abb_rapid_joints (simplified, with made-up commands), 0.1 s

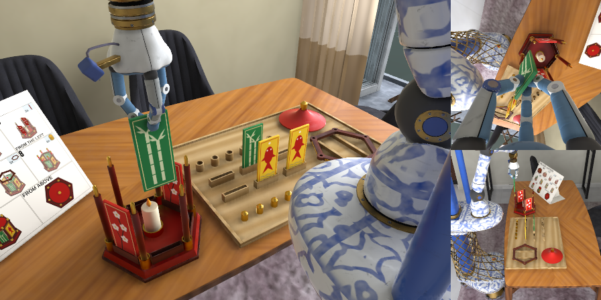R joints -27 16 30 100 -8 66 60, 322 338 1091, -1 0 -100, 100 -1 -1, 0, tips 0 -11 146, 5 5 145, -5 5 145. Torso joints 562. Base. Camera -162 483 1366, 71 -42 -57, -52 -86 -1
MoveAbsJ [-27.0,16.3,29.9,100.3,-8.2,66.0,59.6], v10, fine, tool0;
g_MoveTo 0.4;
Set_thumb [0.0,-10.8,145.8];
Set_index [4.9,4.8,144.8];
Set_middle [-5.0,4.6,145.3];
Set_torso [562.1];
Set_base [0.0,0.0,0.0];

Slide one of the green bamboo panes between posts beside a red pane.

MoveAbsJ [-26.5,20.2,31.7,104.0,-11.3,59.2,62.7], v300, fine, tool0;
g_MoveTo 36.6;
Set_thumb [0.0,18.7,125.2];
Set_index [-26.2,-15.3,113.7];
Set_middle [25.9,-15.4,113.3];
Set_base [0.0,-0.1,0.0];
